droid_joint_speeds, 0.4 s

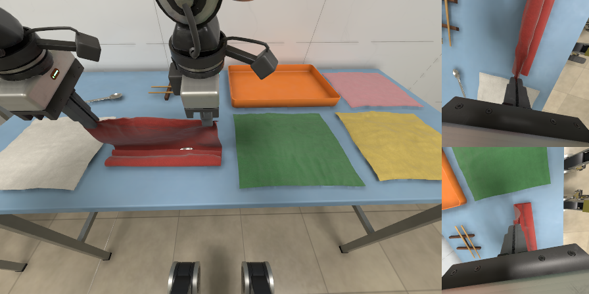R joints 129 8 -108 104 -68 71 -3, 382 27 130, 23 0 -97, -97 -2 -23, 2. L joints 128 67 -110 127 -81 87 -31, 376 257 130, 23 0 -97, -97 -2 -23, 2. Torso joints 254. Base. Head 0 49. Camera 118 0 345, 66 0 -75, 0 -100 0

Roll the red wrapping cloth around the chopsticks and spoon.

[0.00, 0.01, 0.06, 0.27, 0.06, -0.05, 0.24, 0.97, 0.00, 0.19, 0.03, 0.32, 0.06, 0.09, 0.14, 0.97, 0.000, 0.000, 0.000, 0.000, 0.00, 0.00]
